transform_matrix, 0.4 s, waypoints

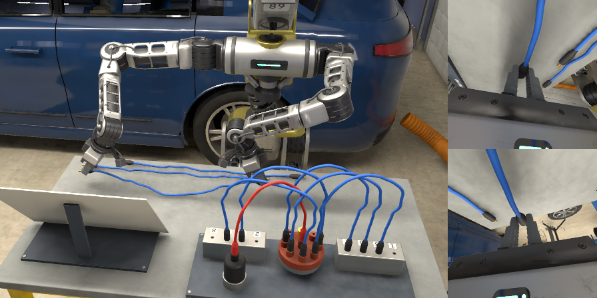R 341 -573 72, -8 -54 -84, 99 -15 0, 15. L 341 7 72, -4 41 -91, -100 -9 0, 15. Base. Camera 1454 17 970, -81 -10 -57, -12 99 0
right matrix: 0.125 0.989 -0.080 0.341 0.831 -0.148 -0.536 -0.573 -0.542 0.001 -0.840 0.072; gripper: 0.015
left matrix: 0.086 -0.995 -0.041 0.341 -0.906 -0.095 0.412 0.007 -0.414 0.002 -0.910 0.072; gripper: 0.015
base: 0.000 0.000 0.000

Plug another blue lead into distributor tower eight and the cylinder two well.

right matrix: 0.437 0.893 -0.109 0.357 0.869 -0.450 -0.204 -0.494 -0.231 -0.006 -0.973 0.123; gripper: 0.000
left matrix: 0.366 -0.930 -0.038 0.355 -0.926 -0.368 0.081 0.046 -0.090 0.006 -0.996 0.124; gripper: 0.000
